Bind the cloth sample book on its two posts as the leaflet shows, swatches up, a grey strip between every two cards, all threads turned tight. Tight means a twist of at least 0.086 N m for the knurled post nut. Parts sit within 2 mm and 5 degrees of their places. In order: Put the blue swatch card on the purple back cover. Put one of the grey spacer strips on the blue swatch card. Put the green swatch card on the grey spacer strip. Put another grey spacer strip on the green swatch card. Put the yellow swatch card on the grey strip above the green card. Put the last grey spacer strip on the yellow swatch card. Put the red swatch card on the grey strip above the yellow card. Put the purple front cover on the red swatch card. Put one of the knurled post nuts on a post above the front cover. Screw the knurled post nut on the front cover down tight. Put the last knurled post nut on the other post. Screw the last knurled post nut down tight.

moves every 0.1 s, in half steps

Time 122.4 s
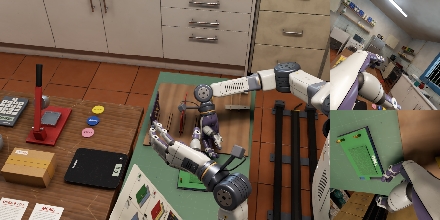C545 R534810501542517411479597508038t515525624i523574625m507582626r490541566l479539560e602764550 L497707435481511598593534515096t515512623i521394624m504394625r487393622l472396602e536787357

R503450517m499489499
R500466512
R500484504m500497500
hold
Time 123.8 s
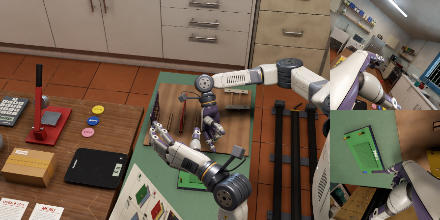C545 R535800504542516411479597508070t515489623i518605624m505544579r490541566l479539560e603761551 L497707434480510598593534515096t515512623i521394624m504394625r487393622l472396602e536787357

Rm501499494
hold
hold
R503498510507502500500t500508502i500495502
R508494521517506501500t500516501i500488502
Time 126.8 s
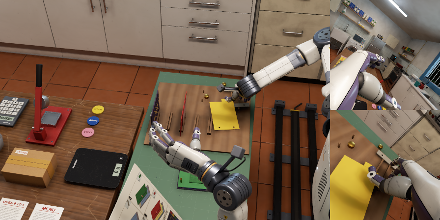C545 R562814566500600501506499600036t570573594i521634606m503614626r484585622l472559600e635734558 L497707434480511598593534515096t515512623i521394624m504394625r487393622l472396602e536787357

Rt487531479r498559476l485559489
Rt489512492i501499501m500507494l495524487
Rt497493506i494481516m499480512r501496503l498504496
Rt496478513i490448527m499432515r503455521l503479511
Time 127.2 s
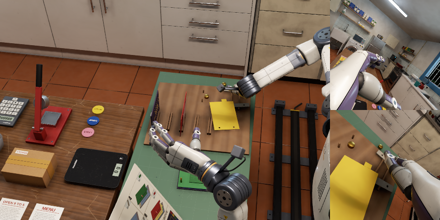C545 R562814566500600501506499600023t557602575i525636605m504643611r482642600l458617590e635734558 L497707434480510598593534515096t515512623i521394624m504394625r487393622l472396602e536787357

Rt485464514i492421522m501404483r506411505l512443509
Rt472456504i497429509m503421455r507410466l519426479
Rt470461495i500460498m502462452r505442450l515444460
Rt481477495i501487498l510477462
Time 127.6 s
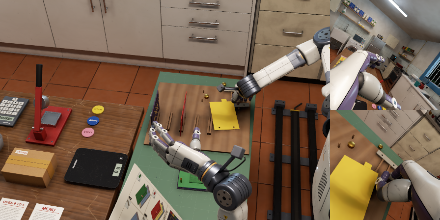C545 R562814566500600501506499600000t533557585i517555626m506545582r489542582l475541578e635734558 L497707434480511598593534515096t515512623i521394624m504394625r487393622l472396602e536787357

Rt490489497i500498499
Rt496495497i500497499r500500494l501500494
R497498507500502500500t497497498i500495499
R492496519i500496499
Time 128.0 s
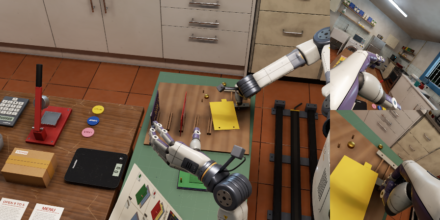C545 R562814566500600501506499600000t522545581i517551625m506543574r490540567l478538560e635734558 L497707434480510598593534515096t515512623i521394624m504394625r487393622l472396602e536787357

R483490541500504500500i501496499
R473480568500508500500i500499500
R464476592500510500500
R460480604500512500500
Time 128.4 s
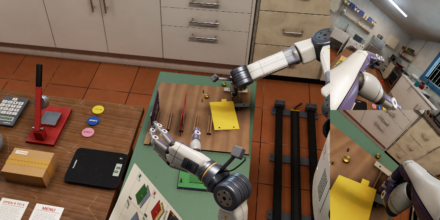C545 R557811579500600501511499599000t521545581i517548625m506543574r490540566l478538559e633736558 L497707434480511598593534515096t515512623i521394624m504394625r487393622l472396602e536787357

R460498604500512500500
R462520593500512500500e451538499
R471532571500508500500
R480530545501506502500
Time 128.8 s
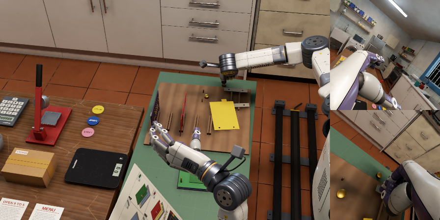C545 R549813598501600499518501598000t521544581i517548625m506543574r490540566l478538559e624743558 L497707434480511597593534515096t515512623i521394624m504394625r487393622l472396602e536787357

R491522524
hold
R499502503
hold
